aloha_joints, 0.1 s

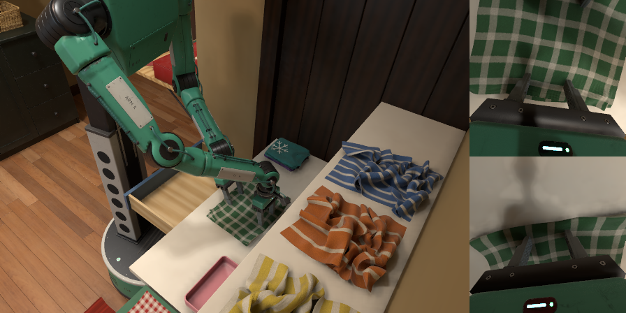R joints 38 4 -69 45 35 -62 60, 597 -48 796, 10 -2 -99, -25 -97 0, 62. L joints 2 0 -40 77 -10 -59 30, 451 -9 797, 36 -8 -93, -25 -97 -1, 62. Torso joints 925. Base. Camera 810 -865 1812, -30 69 -66, 91 42 3
[0.032, 0.002, -0.699, 1.345, -0.171, -1.035, 0.516, 0.57, 0.668, 0.064, -1.200, 0.789, 0.619, -1.075, 1.040, 0.56, 0.925, 0.000, 0.000, 0.000]

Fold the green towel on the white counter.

[0.033, 0.001, -0.699, 1.340, -0.172, -1.034, 0.516, 0.57, 0.669, 0.055, -1.198, 0.767, 0.621, -1.064, 1.031, 0.56, 0.925, 0.000, 0.000, 0.001]
